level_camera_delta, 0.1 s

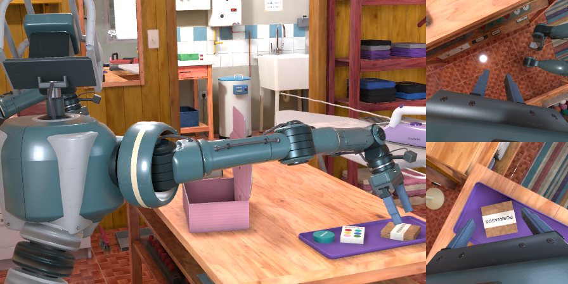R 470 515 1529, 36 91 -21, -50 0 -87, 101. L -401 394 1851, 24 97 -7, -30 0 -95, 35. Base. Camera 577, -1 20 98, 100 3 0

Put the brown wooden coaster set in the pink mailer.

R496522502500501500497 L500500500 B500500500
